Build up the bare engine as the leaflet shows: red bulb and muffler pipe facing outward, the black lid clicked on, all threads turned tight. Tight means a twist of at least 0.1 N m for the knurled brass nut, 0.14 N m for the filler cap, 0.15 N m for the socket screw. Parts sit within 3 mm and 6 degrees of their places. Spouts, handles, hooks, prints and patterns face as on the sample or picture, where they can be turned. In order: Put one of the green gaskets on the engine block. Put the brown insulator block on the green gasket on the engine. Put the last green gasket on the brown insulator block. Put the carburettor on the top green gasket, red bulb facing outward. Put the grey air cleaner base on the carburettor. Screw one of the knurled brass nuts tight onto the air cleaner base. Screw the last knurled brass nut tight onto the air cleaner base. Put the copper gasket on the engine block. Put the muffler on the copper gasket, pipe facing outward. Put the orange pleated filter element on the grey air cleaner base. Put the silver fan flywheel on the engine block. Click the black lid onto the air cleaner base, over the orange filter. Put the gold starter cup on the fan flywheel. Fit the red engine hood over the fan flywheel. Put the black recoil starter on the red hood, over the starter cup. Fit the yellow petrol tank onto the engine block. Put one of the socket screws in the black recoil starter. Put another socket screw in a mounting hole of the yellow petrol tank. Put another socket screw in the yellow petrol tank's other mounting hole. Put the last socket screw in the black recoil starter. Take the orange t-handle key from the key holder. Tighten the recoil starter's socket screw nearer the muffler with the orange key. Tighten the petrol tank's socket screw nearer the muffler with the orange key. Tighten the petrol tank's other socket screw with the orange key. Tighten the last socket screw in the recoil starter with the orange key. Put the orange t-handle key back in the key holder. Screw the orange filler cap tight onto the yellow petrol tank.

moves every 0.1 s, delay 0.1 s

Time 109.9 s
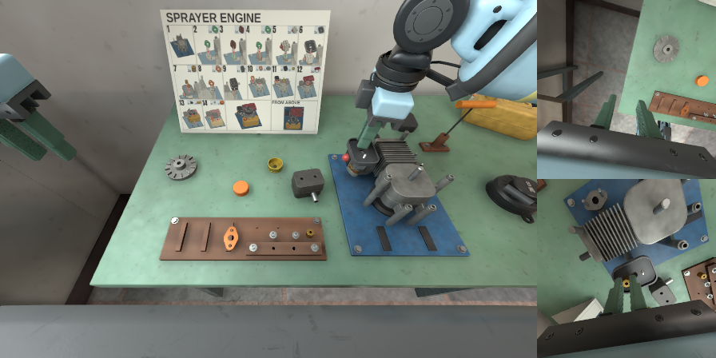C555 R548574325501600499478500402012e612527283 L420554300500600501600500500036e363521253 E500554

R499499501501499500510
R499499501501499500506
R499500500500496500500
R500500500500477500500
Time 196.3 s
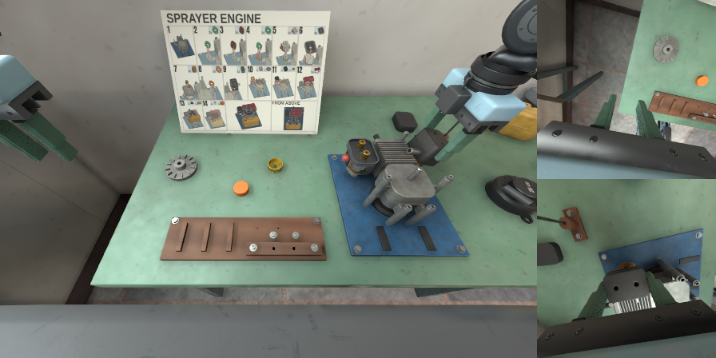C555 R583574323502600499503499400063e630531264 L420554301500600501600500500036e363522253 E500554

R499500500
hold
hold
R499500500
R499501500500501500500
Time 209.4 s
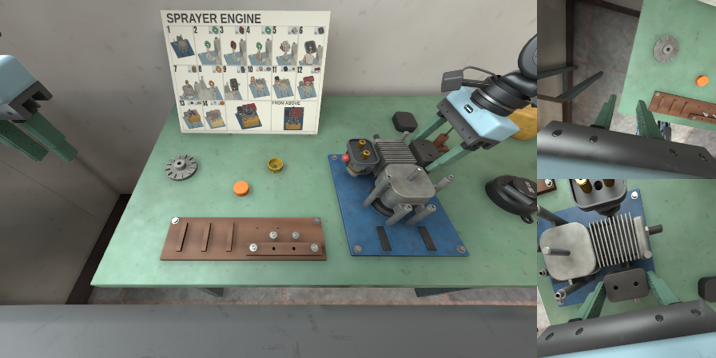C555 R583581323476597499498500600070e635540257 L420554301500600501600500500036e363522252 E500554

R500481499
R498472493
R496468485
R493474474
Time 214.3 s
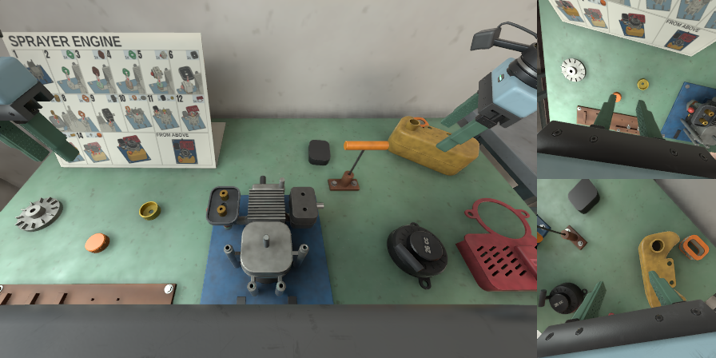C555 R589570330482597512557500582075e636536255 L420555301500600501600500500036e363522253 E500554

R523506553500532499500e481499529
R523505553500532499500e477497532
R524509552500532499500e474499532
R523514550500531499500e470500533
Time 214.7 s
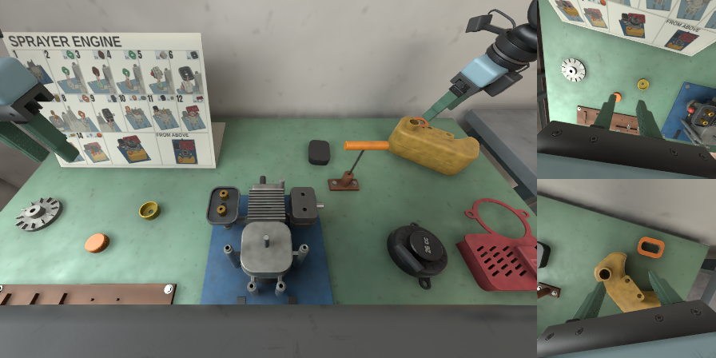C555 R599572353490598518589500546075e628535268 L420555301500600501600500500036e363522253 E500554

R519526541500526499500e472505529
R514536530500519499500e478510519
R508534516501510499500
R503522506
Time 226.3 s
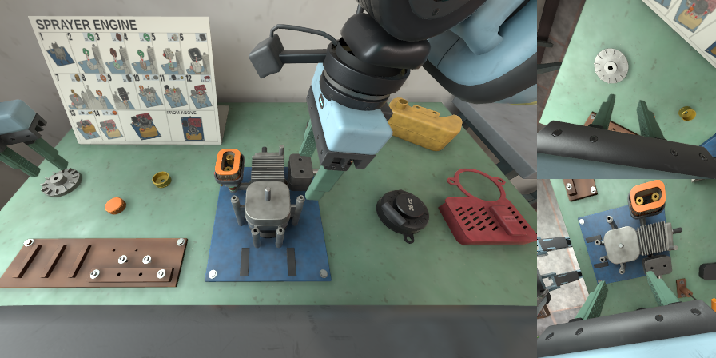C555 R517558293487599500497499600068e596526292 L387579313501600500593499538039e357532243 E500554

R554498505500500496500e541501475 L470523512501490501500
R553497505500499496500e541493470 L482514507501494500500
R553497505500499496500e538493468 L492505503
R554497505500500496500e535500468
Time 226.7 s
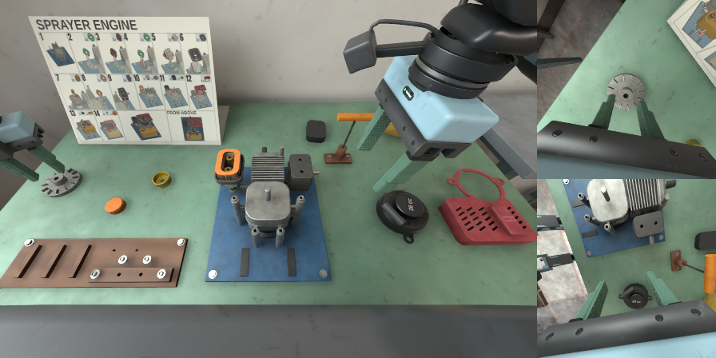C555 R541557296493600500496500600068e614527281 L376588318501600500587499550039e357535242 E500554

R554497505500500496500e531503468 L501500501
R554497505500500496500e529498465 Le499497502
R553498505500500496500e527500465
R551497505501500497500e521503469
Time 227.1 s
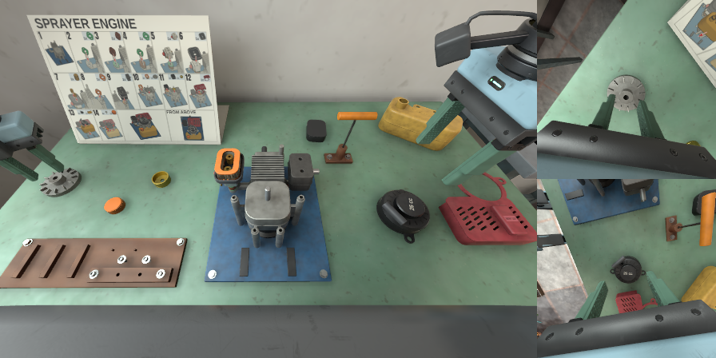C555 R564556298498600499495500600068e629526266 L376587318500600501587499550039e357535242 E500554

R538499504500500497500e514505479
R524499502e507503488
R510499501e503499494
Re500498499
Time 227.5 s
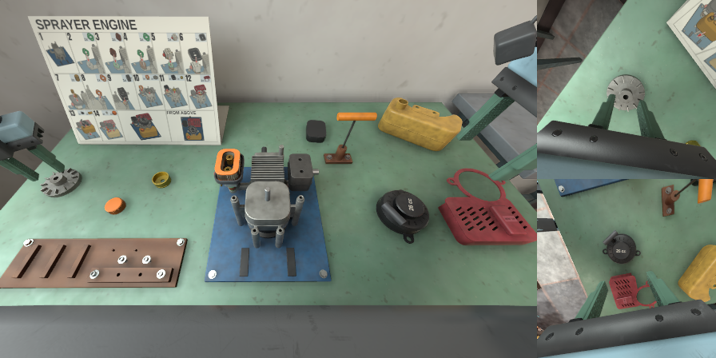C555 R579555299501600499495501600068e635528256 L376587318500600501587499550039e357534242 E500554

hold
R500501500
hold
hold
L500509500
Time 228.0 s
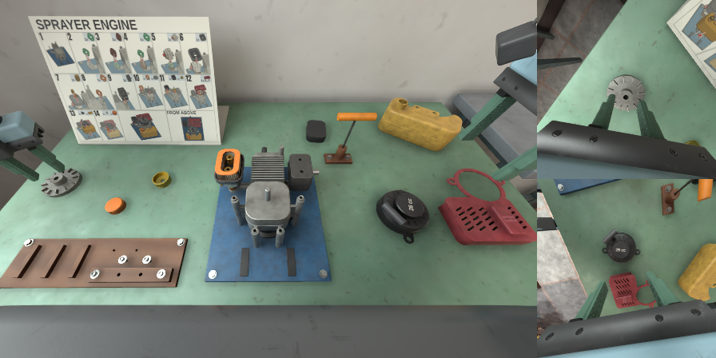C555 R579555299501600499495501600068e636527255 L376587318500600501587499550039e357534242 E500554

L499516499
L499515499
L500509500
L500504500
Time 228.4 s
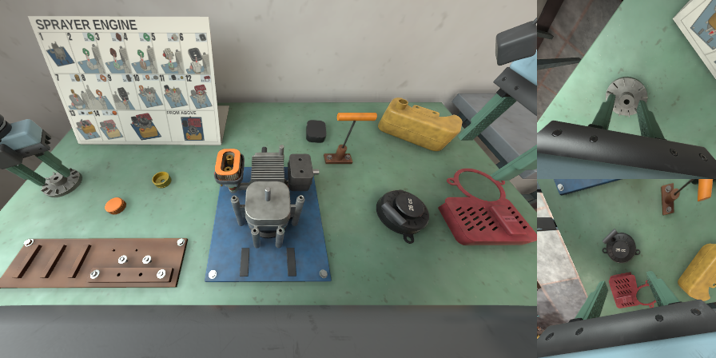C555 R579555299501600499495501600068e636527255 L376592318500600501587499550039e357535242 E500554

hold
hold
L500500500500500500461
hold
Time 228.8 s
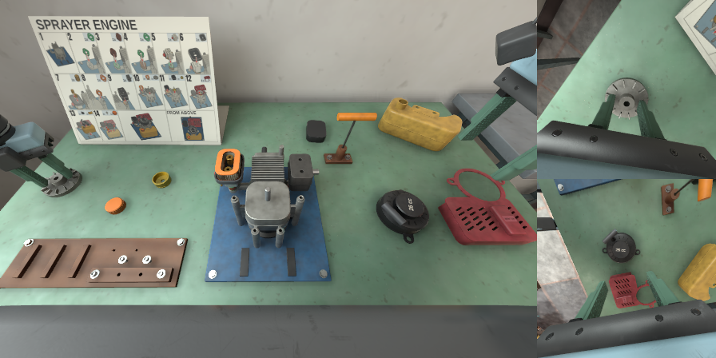C555 R579555299501600499495501600068e636527255 L376593318500600501587499550039e357536242 E500554

hold
hold
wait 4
L503489500500501500500
L508479499500503500500
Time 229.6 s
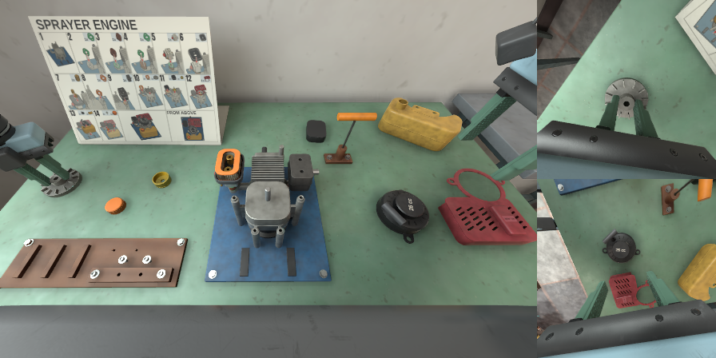C555 R579555299501600499495501600068e636527255 L376593318500600501587499550026e357536242 E500554

L524477496500508501500
L539480492500513501500
L547482491500515500500
L549484491499516499500
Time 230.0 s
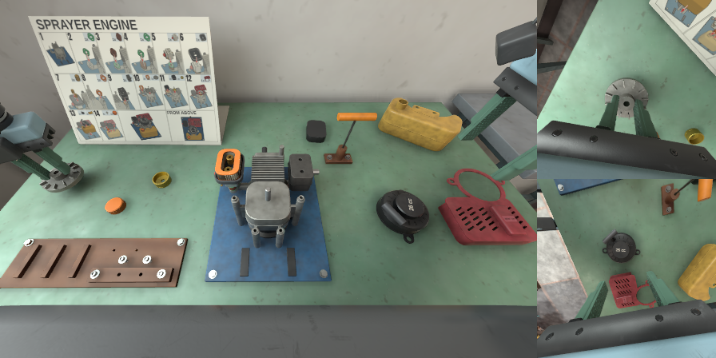C555 R579555299501600499495501600068e636527255 L386585316499600501592500539026e358534244 E500554

L549485491499516499500e508491516
L549486491500516500500e508489517
L549485491500516500500e510489520
L549485491500516500500e513491524
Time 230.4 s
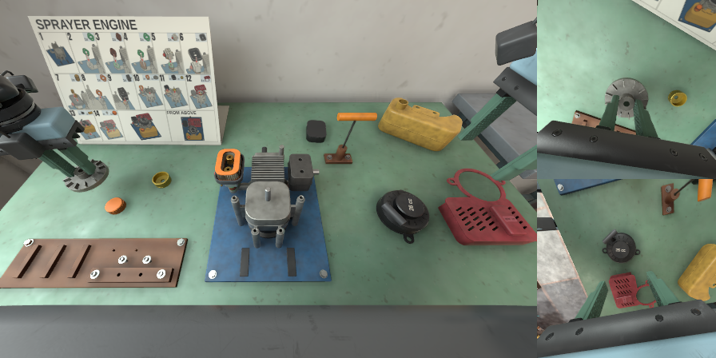C555 R579555299501600499495501600068e636527255 L407578312500600501599500516026e361530250 E500554

L549485491500516499500e515490525
L549487490499516499500e517489526
L549486491500516500500e521486528
L549486491500516500500e524487529
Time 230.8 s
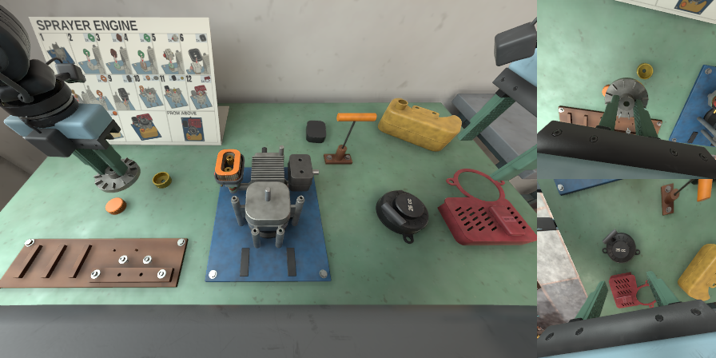C555 R579555300501600499495501600068e636528255 L429572308500600500600500491026e367526261 E500554

L549484491500516500500e527486529
L548485491500516500500e529486528
L548486491500516500500e533484527
L549487491500516499500e536486526
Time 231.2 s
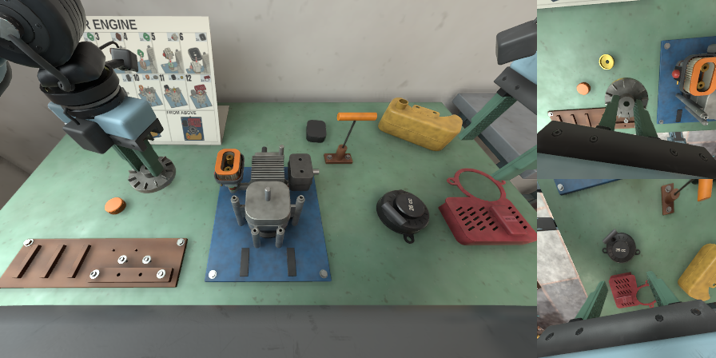C555 R579555299501600499495501600068e636527255 L450566304500600501594501467026e379520274 E500554

L550489491500517499500e539488525
L550492491499517500500e542489524
L550494491500516500500e544491522
L551495490500516499500e545493519
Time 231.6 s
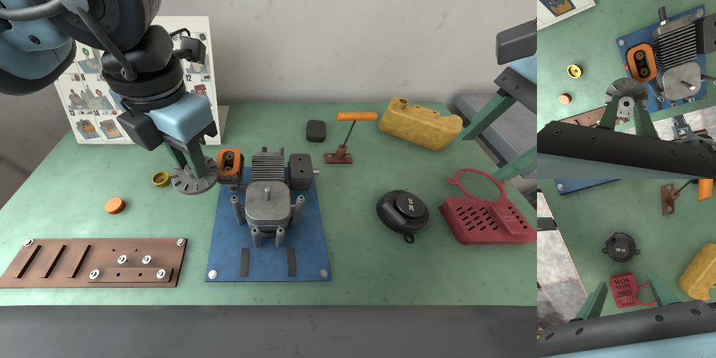C555 R579555299501600499495501600068e636527255 L472561299500600500583500444026e397514285 E500554

L551497490500517499500e547496517
L548498491500516500500e547497514
L535502494500512500500e534499509
L521504496500507499500e521502505
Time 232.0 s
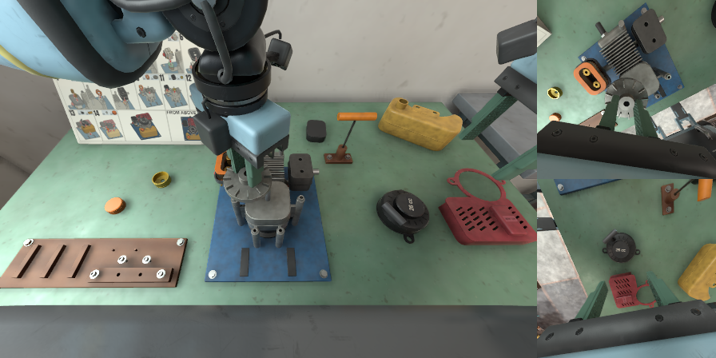C555 R579555299501600500495501600068e635527255 L494560295500600500567500426026e417511293 E500554

L509503498500503499500e507502502
Le503499500
hold
hold
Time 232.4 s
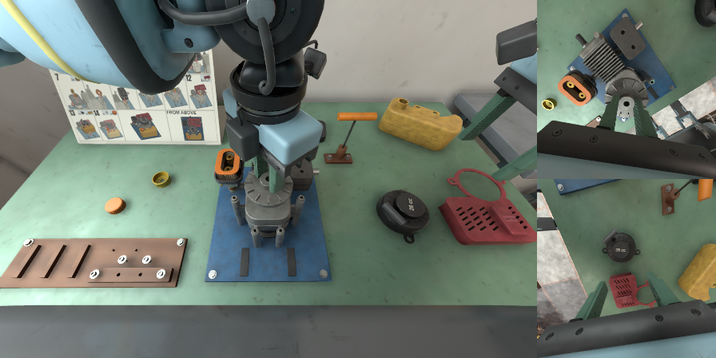C555 R579555299501600499495501600068e636527255 L500561294500600500562500421026e423512294 E500554

hold
L499502500500499500500
L499503500500498500500
L499503500
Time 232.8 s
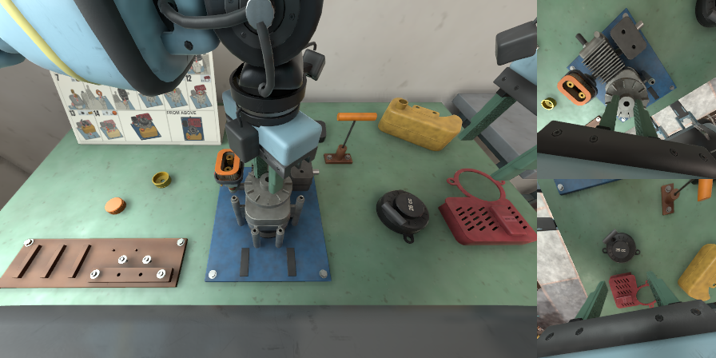C555 R579555299501600499495501600068e636527255 L500562294500600500562500422026e422512294 E500554

L500503500
L500503500
L500502500
L500501500
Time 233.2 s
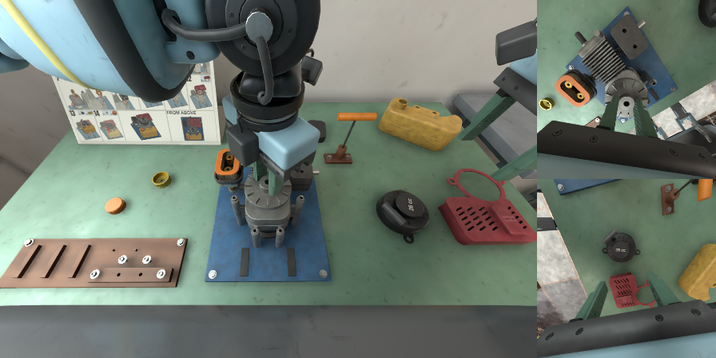C555 R579555299501600499495501600068e636527255 L500564294500600500563500422026e422513294 E500554

hold
hold
hold
L500506500
L500512500
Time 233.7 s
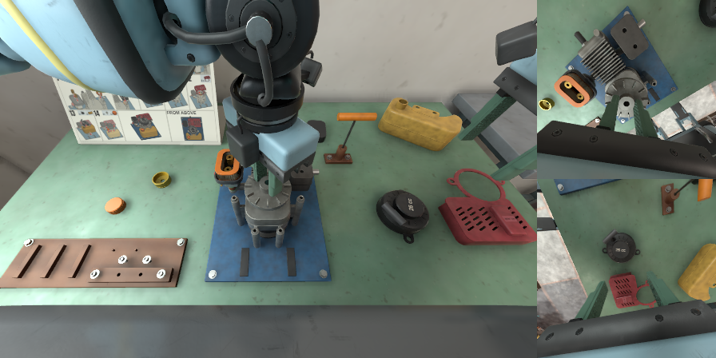C555 R579555299501600499495501600068e636527255 L500564294500600500563500422026e422513295 E500554

L500514500
L500513500
L500510500
L500507500500500500510
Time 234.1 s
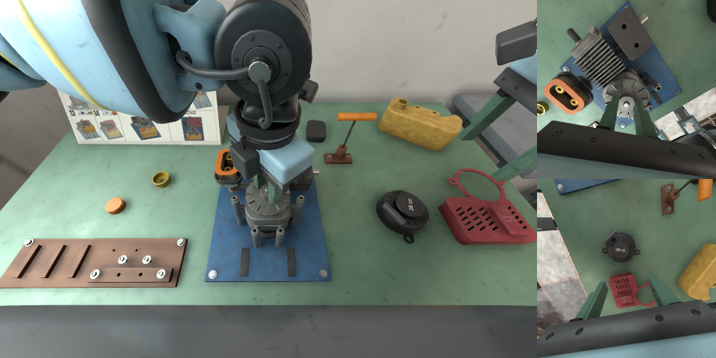C555 R579555299501600499495501600068e636527255 L500570294500600500563500422026e422516296 E500554

L500503500500500500507
hold
hold
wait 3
R493500509 L499489500
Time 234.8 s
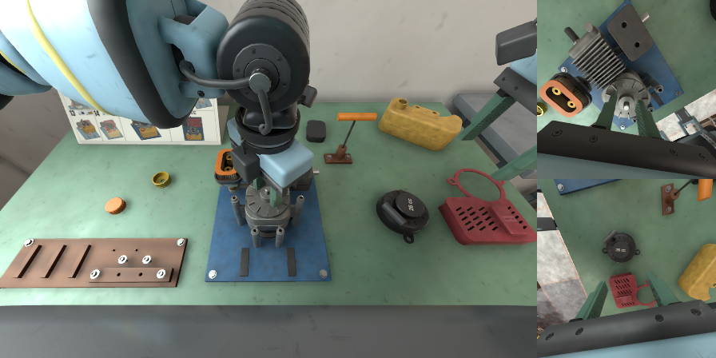C555 R579555299501600499495501600068e636527255 L500571294500600500563500422033e422517296 E500554

R486501519500501500500 L495480500500499500500
R478502530500502500500e482490526 L478480502500494500500
R472502537500502500500e475487532 L461484504500489500500e462490487
R469501540501503500500e471489534 L452488504500487500500
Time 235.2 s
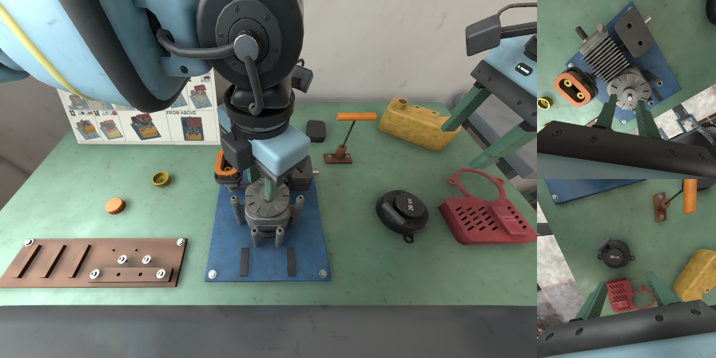C555 R573556307501600499497501600068e630525263 L495565294500600500566500425033e418514294 E500554

R469502541501503500515 L450492503500486500500
R470502541500503500500 L451494503500486500500
R470502541500503500500 L451494504500486500500
R469502541501503500500 L450494504500486501500e460503474
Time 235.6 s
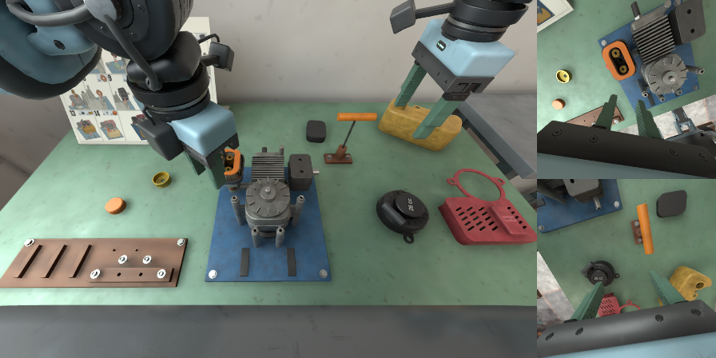C555 R560557325501600499501501600084e617522278 L474561296501600500580500440033e398514286 E500554

R469503541501502500500 L450494503500486501500e461503471
R470503541501502500500 L451493503500486500500e463505469
R470504540501503500500 L451493504500486500500e466506468
R473513536501503500500 L451494504500486501500
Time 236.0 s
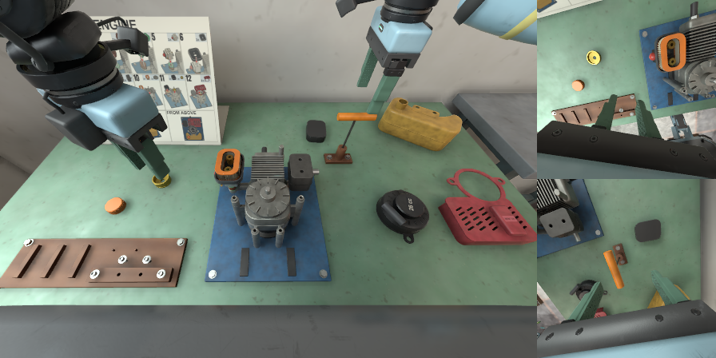C555 R546557342501600499505501600083e599521289 L452558298501600501591500459033e380516273 E500554

R478525530501502500500 L451494504500486501500
R485538523 L451494504499486500500
R489546516501501500500e486519507 L453494503500487500500
R491548513 L464495503500490501500
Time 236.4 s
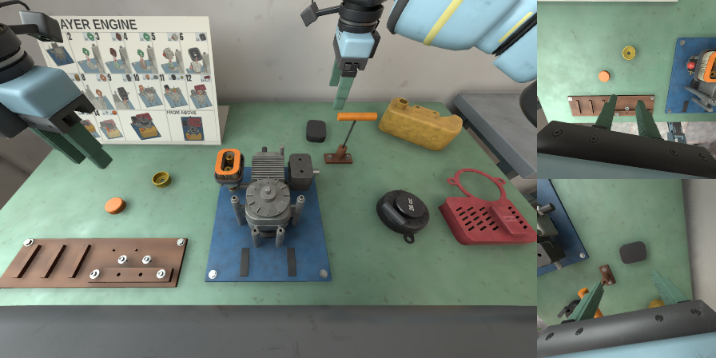C555 R536567355501600499508500600083e583525296 L431555299501600500598499479033e367520259 E500554

R492546512 L478497502500494501500
R495536509500501500500 L491499501
R497521506 L498500500500499500500
R498509503
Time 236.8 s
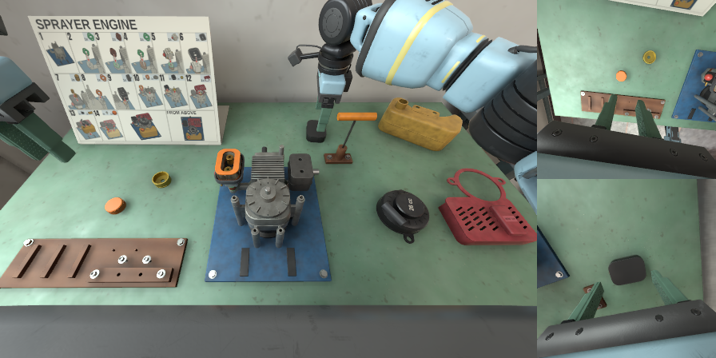C555 R533587360501600499509500600083e578534298 L420554300500600500599500489033e363522253 E500554

hold
hold
hold
hold
R501504499
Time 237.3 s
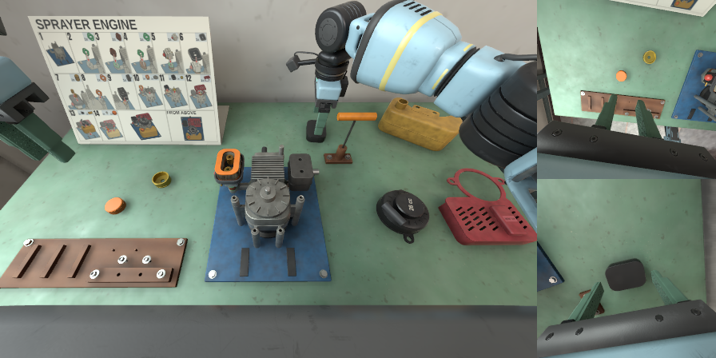C555 R532589361501600500509500600083e577536298 L420554300500600500599500490033e363522253 E500554

R501510499
R500514499
R500514500
R500514500
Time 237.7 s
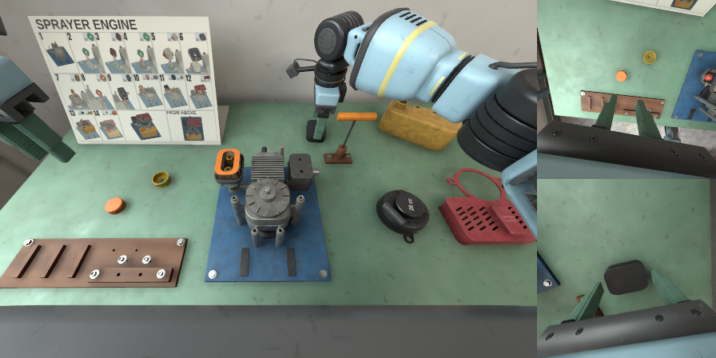C555 R532593361501600500509500600083e578538298 L420554300500600500599500490033e363522253 E500554

R500513500
R500508500
R500503500
hold
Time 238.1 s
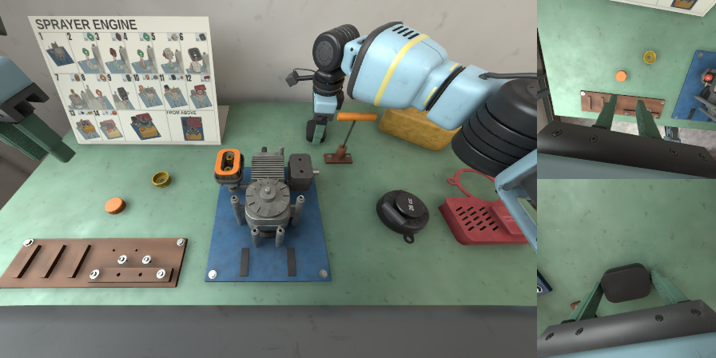C555 R532598361501600500509500600083e578540298 L420554300500600500599500490033e363522253 E500554

R500500500500500500460
R500500500500500500460
R500500500500500500460
R500500500500500500490
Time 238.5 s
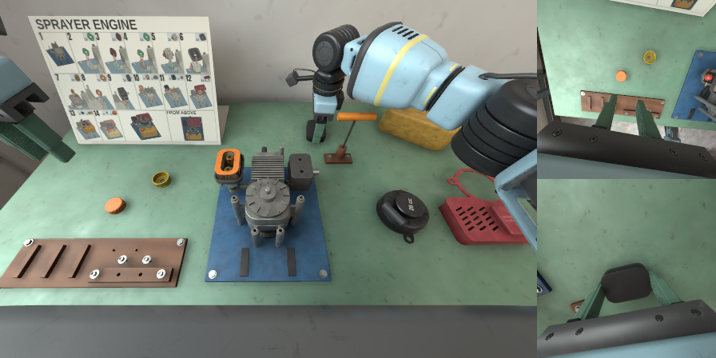C555 R532598361501600500509500600072e577540298 L420554300500600500599500490033e363522253 E500554

R500500500500500500490
R500500500500500500490
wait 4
R499489499e501491500
R495478496 Le500498499
R486471487500499500500
R476469477500498500500
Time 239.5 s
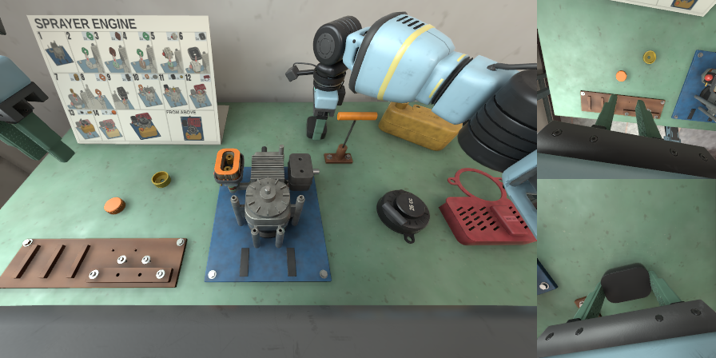C555 R532593360501600500509500600072e578537298 L420554300500600500599500490033e363522253 E500555

R471469472500498500500
R469470471499498500500
R469471471499498501500
R469472471499498500500
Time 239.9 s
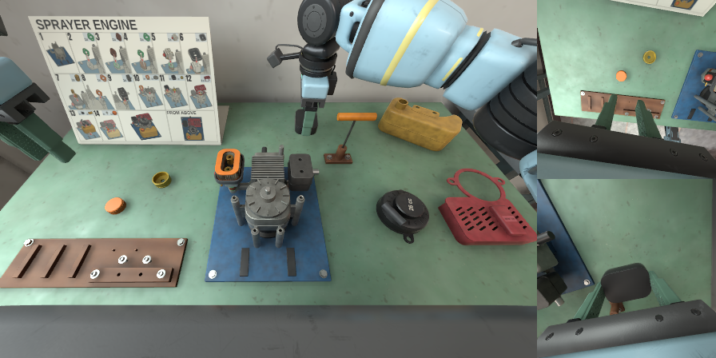C555 R520580349501600500506500600072e578531298 L420554300500600500599500490033e363522253 E500554

R469473471499498500500e488483500
R468475470500498500500
R466483468500498500500
R464491466499498500500
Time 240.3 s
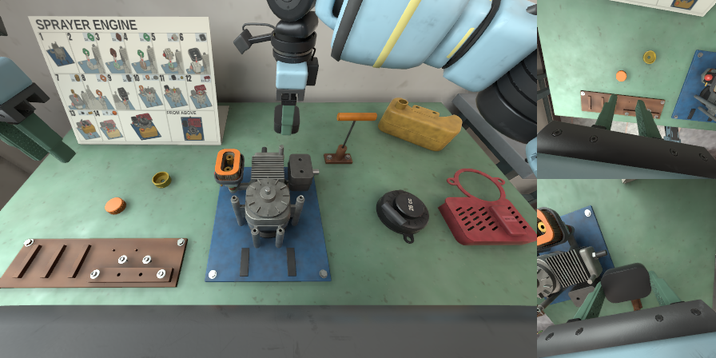C555 R507568336501600500504500600072e573524298 L420554300500600500599500490033e363522253 E500554

R464496465499498500500
R463497465500497500500e477495500
R463499465e476495499
R465502467500498501500e475497499
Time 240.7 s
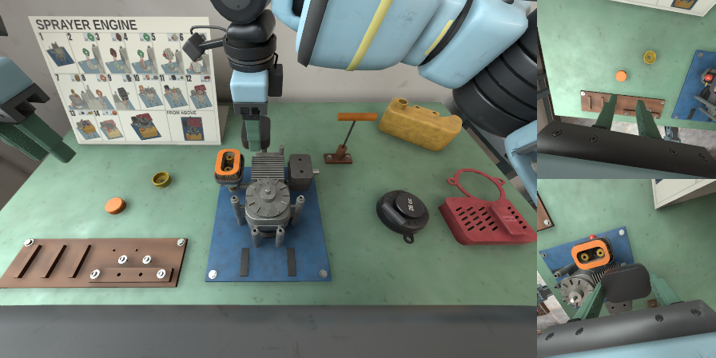C555 R491566321502600500500500600072e563522298 L420554300500600500599500490033e363522253 E500554

R476507477
R487509488500499500500
R496507496
hold
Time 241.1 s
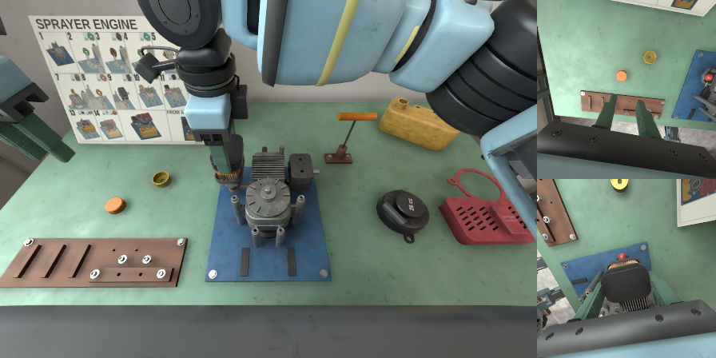C555 R480567310501600500498500600072e556522298 L420554300500600500599500490033e363522253 E500554

R500500500
hold
hold
R500502501
R500503501
